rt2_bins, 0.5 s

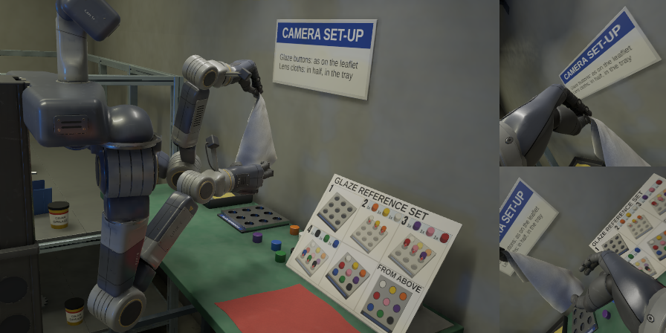R 482 -14 298, 57 82 -5, 82 -57 0, 50, tips 15 14 124, 24 79 125, 6 80 125, -10 40 66, -22 39 59. L 547 86 489, 69 27 -67, -58 -34 -74, 0, tips 16 -40 123, 25 -48 125, 6 -43 124, -10 -43 56, -22 -41 51. Base. Camera -177 -1061 627, 51 82 -26, 85 -52 6

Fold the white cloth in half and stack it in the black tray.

0 128 128 128 128 128 128 125 128 128 128 128 128 128 128 128 128 128 128 128 128 128 128 128 128 128 128 128 128 255 128 128 128 128 128 128 128 128 128 128 128 128 128 128 128 128 128 128
